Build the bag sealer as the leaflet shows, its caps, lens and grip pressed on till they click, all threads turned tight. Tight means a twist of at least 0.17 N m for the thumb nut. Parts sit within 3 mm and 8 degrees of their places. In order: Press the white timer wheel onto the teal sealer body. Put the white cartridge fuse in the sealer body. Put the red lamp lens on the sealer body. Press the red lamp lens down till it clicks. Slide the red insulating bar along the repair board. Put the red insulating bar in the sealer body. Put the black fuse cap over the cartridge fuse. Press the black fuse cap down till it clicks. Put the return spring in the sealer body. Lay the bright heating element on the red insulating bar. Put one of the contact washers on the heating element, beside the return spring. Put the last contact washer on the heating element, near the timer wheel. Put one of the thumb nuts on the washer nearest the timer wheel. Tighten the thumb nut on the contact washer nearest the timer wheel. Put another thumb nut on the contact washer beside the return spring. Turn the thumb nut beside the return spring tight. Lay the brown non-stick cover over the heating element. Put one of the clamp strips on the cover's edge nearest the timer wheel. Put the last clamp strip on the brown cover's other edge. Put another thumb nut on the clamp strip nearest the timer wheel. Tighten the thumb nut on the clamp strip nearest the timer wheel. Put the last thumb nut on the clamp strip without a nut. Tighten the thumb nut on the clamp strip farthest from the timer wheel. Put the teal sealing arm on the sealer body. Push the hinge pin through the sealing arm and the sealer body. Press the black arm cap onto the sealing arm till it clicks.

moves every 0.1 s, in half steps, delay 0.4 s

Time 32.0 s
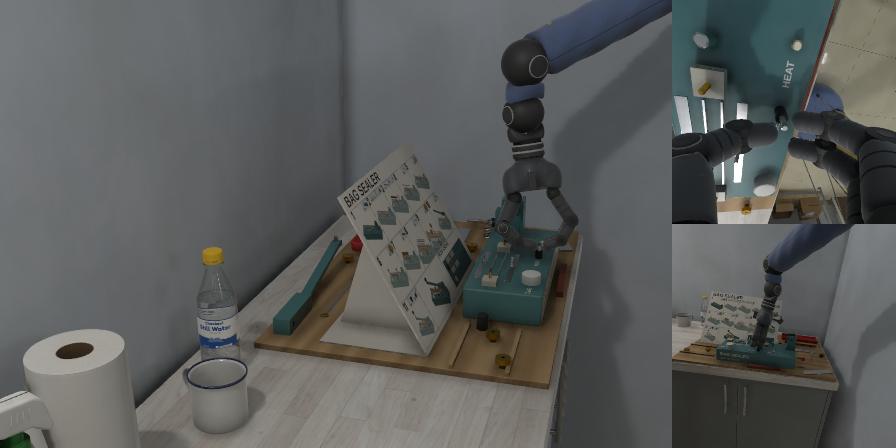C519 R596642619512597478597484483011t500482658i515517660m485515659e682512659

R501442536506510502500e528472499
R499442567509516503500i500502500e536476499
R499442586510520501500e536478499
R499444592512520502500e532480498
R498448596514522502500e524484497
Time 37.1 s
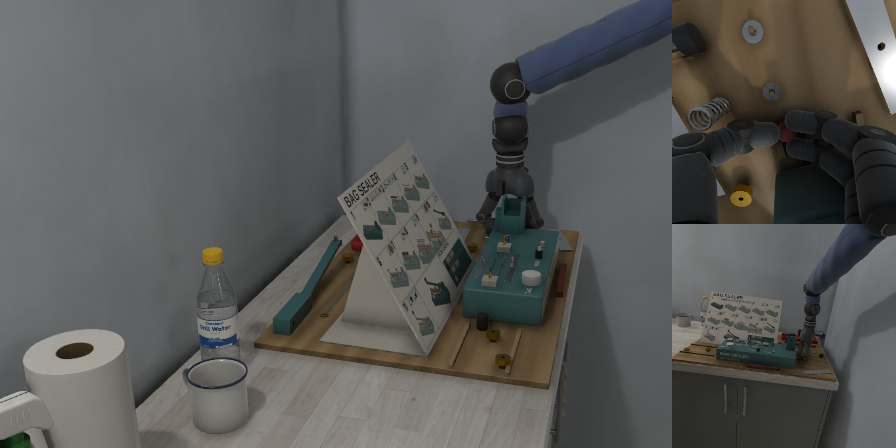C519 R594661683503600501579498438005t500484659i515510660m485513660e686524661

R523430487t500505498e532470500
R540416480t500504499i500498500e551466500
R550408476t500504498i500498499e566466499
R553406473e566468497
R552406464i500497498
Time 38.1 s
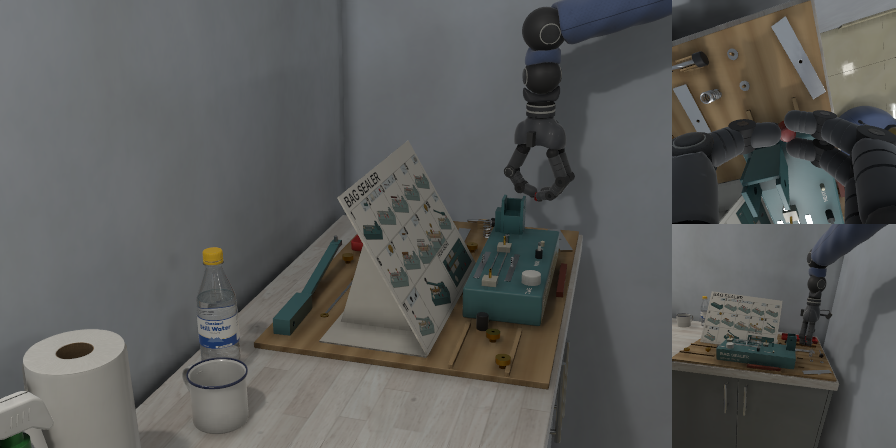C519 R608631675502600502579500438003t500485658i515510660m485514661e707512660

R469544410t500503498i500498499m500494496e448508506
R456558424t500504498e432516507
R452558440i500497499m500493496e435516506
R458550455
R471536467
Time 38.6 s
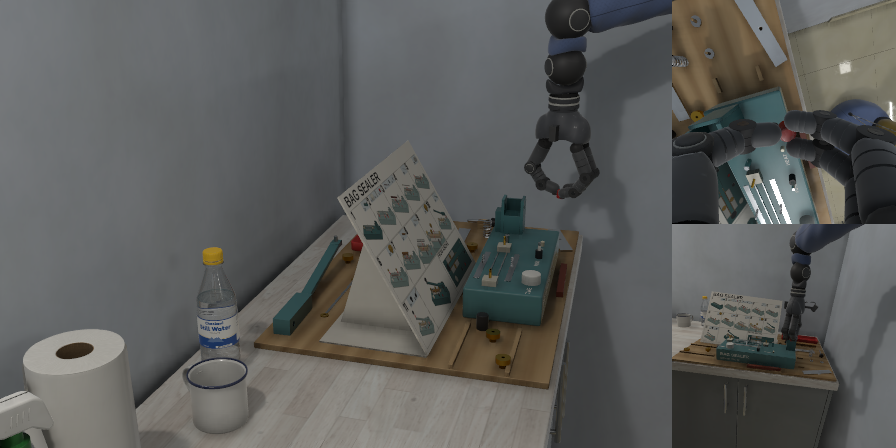C519 R612626652503600502579499438003t500486658i515509660m485513660e714510659

R482522477
R492508487t500504498i500498499
Rt500503499i500499500m500495497
R499498496
hold
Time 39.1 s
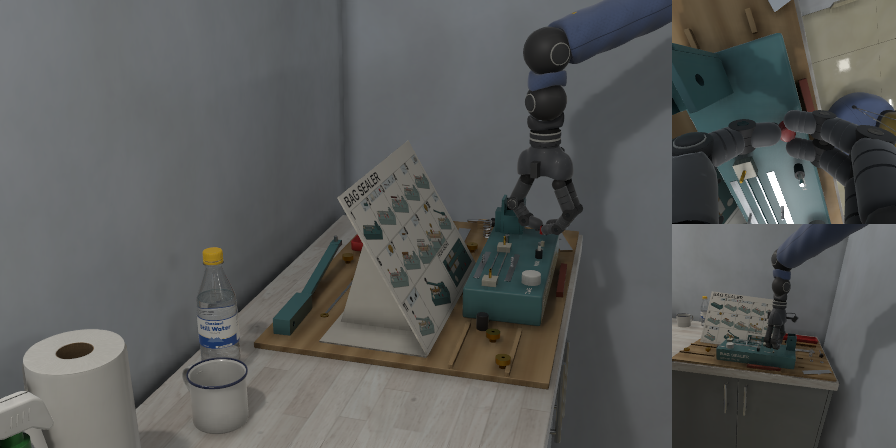C519 R602640640504600501578498438003t500486658i515509660m485513660e697513661

hold
R501496498
hold
R500496500
hold
hold
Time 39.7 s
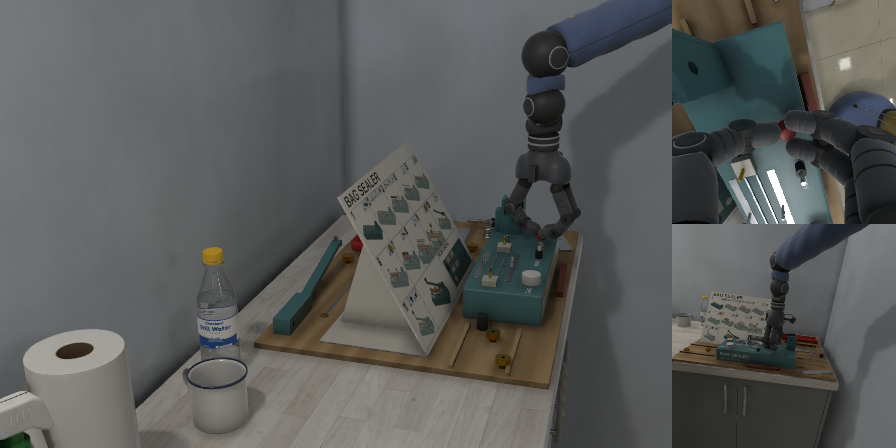C519 R601641638503600501579498438003t500485659i515509660m485513660e695514661

hold
R501498496503500499500
R503500497506500496500
R501504496506500496500
R499506496503500497500
R501508496
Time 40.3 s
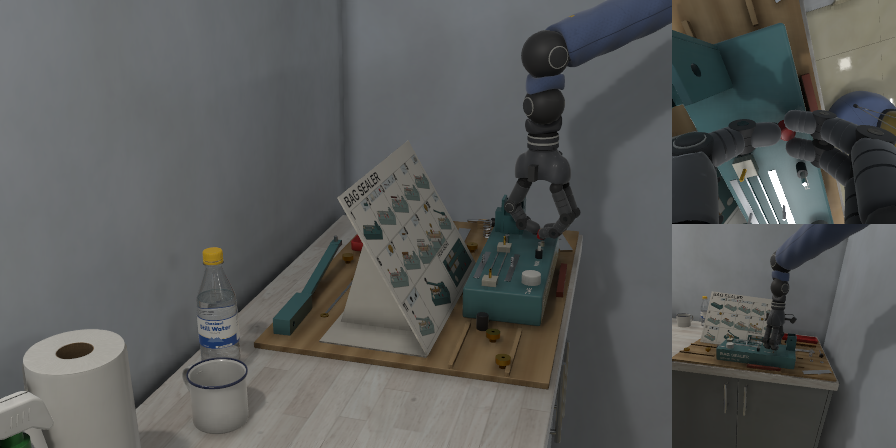C519 R601641639503600501579498438003t500485659i515509660m485513660e695514661

R503508497501500498500
R503508497
R503512499t500504498i500498499m500495498
R501496498
hold
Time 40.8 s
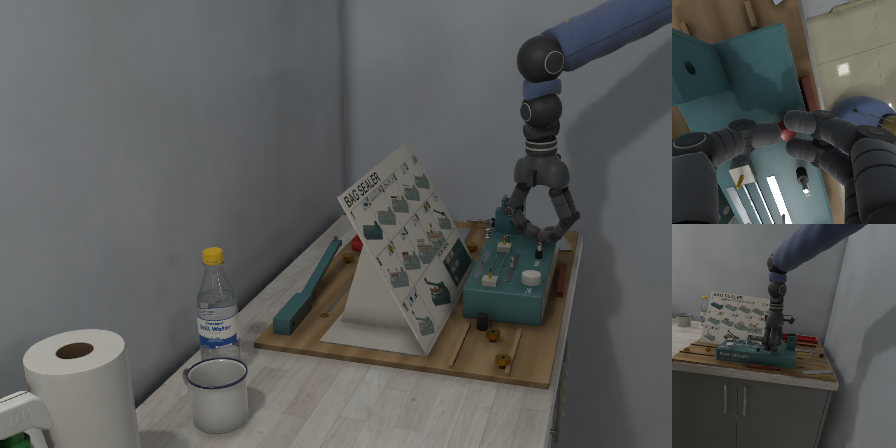C519 R601643639506600504578498438003t500485659i515509660m485513659e692514660

hold
Rm500495498
hold
hold
R503490497t500505498
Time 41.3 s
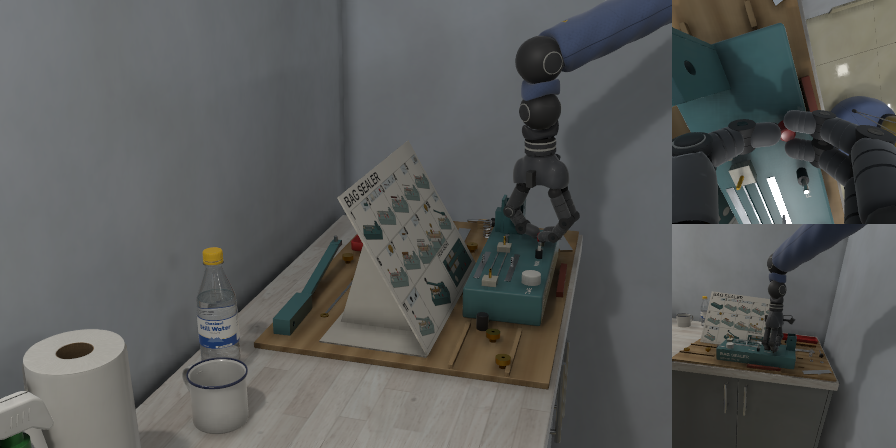C519 R601643639506600504578497438003t500485658i515509660m485512659e691514660

R505486497
R503488497t500504498m500496498
Rt500503499
hold
hold
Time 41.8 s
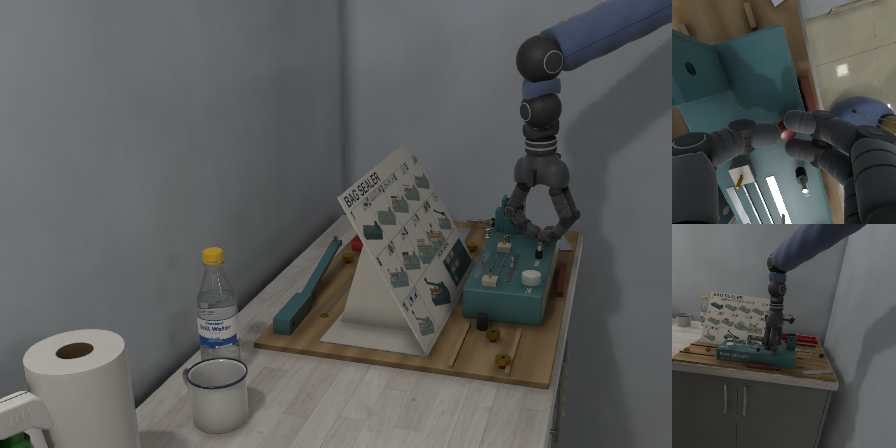C519 R601642639507600504578497438002t500485658i515509660m485512659e691514660

hold
R501496496
hold
hold
R499498496
hold
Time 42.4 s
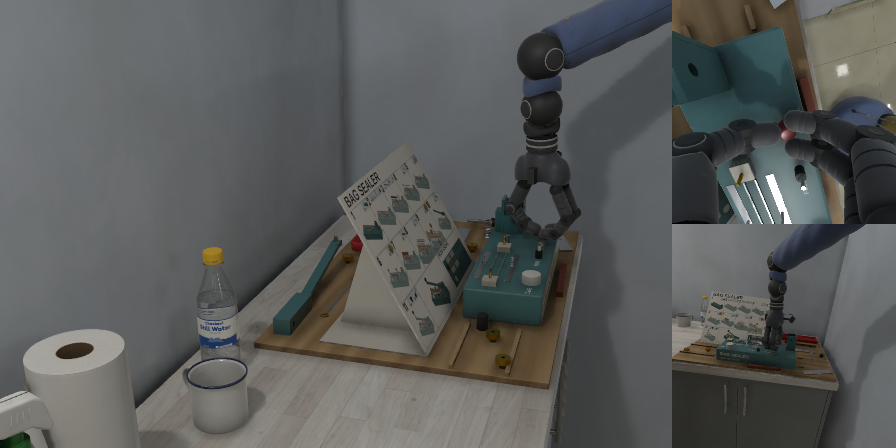C519 R601642639507600504578497438003t500485659i515509660m485512659e692514660

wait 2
R501502496
R499506496
R499508496
R499506496
R499506496
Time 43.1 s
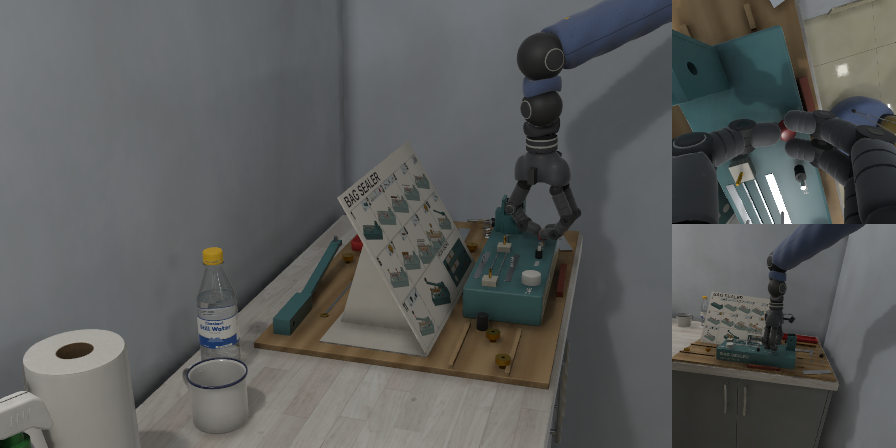C519 R601642639506600504578497438003t500485659i515509660m485512659e692514660

R501508498
R501506498
Rt500505498m500497500
Rt500505497i500497498m500497500
Rt500506497m500496500
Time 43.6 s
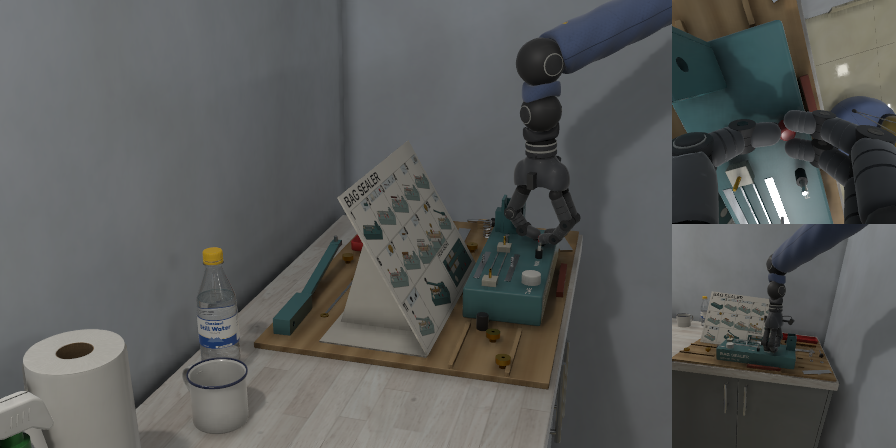C519 R601644638507600504578497438003t500485659i515509660m485512659e691515660

hold
R501496498
hold
hold
R501498496
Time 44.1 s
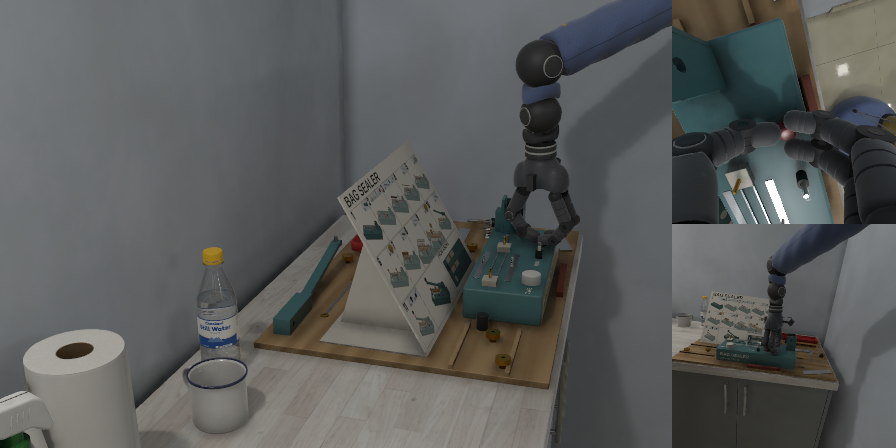C519 R601645638506600504578497438002t500486659i515509660m485511658e690515661

hold
R501496498
hold
hold
hold
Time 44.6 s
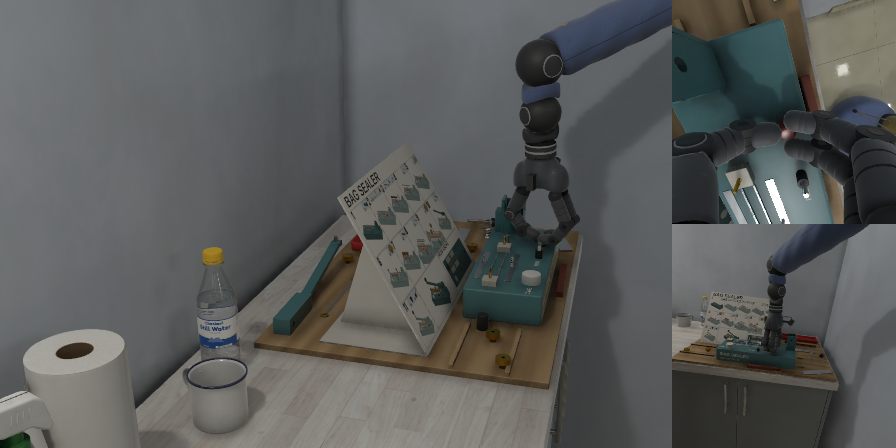C519 R601645638506600504578497438002t500486659i515509659m485511659e691515661

Rt500504497m500496499
Rt500500498i500502499m500501499
Rt500495500i500509500m500506500
Rt500493501i500511501m500508501
R501498496t500493500i500510501m500508501
Rt500496500i500505501m500504501
hold
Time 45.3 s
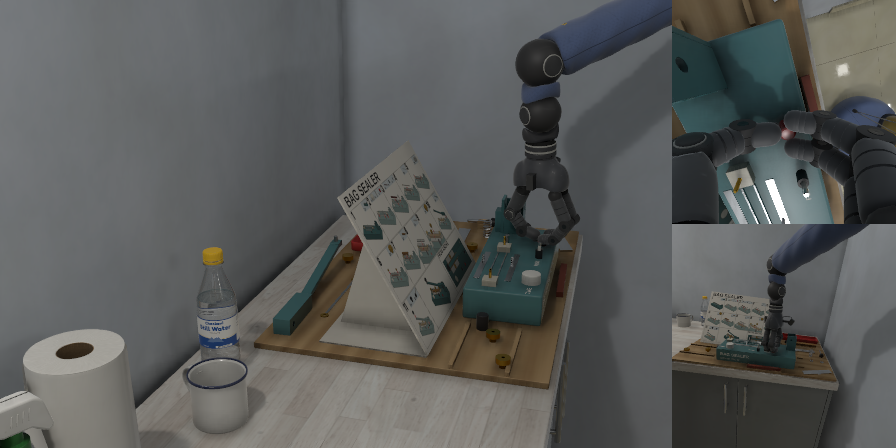C519 R601644638506600504578497438003t500485658i515510659m485512659e691515661

hold
R504490495
R509476490497500501500
R517472487493500502500
R523484480487500502500
R523498480487500500500
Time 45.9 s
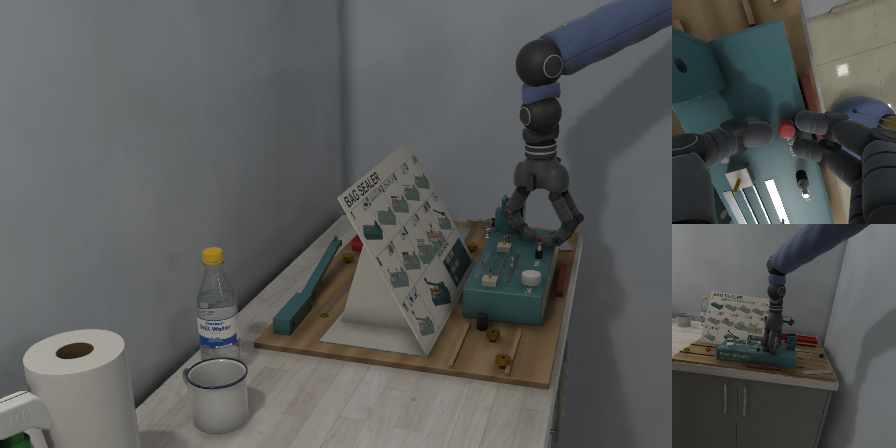C519 R601645638506600504578497438019t500478659i515520660m485520660e691515661

R515506488
R502510494
R499514497
R501514498
R503520497
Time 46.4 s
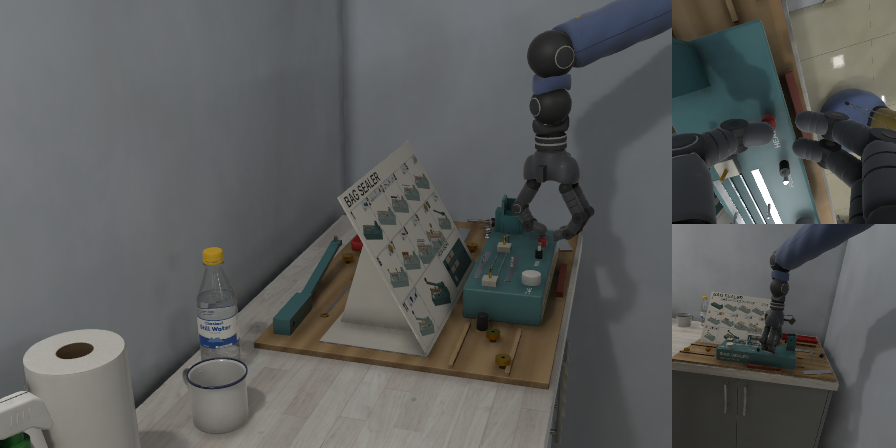C519 R605641635505600497579494438019t500478659i515520660m485520660e698516661

R504524495t500498504
R506526496t500497505
R506526494t500496507
R506528494t500495508
Rt500493509
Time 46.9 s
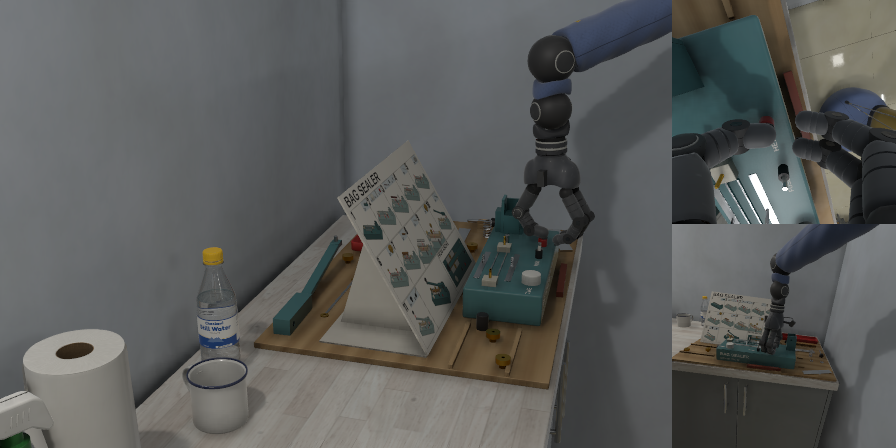C519 R605643635505600496578494438017t500481655i515520660m485520660e698517661

Rt500492510
R509520490t500491512
R509506490t500489513e494498500
R509492492t500489513
R506484494t500489511
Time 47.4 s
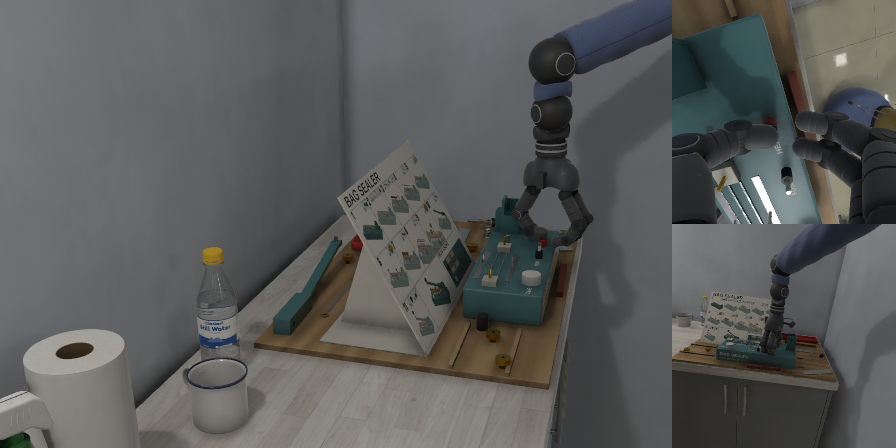C519 R605644636504600497578496438014t500483652i515520660m485520660e698518661

R501482496t500490508
R501486498
Rt500496501
Rt500499499
Rt500501497
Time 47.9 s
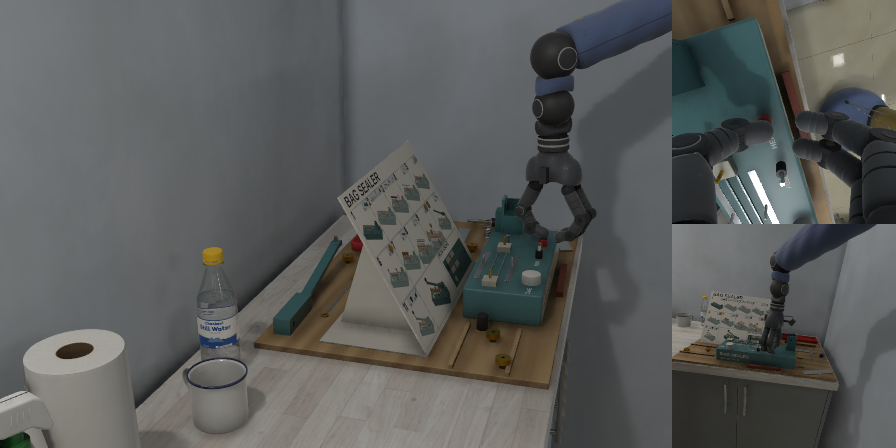C519 R606641635505600496579494438022t500476664i515520660m485520660e699516661

R503492491501498503500t500506494
R511478478504494506500t500506494
R525470458508484513500t500498496i500507500m500508500
R541470427514470521500t500487500i500516502m500516502e581500497
R553488410516464528500t500484507i500523514m500523514
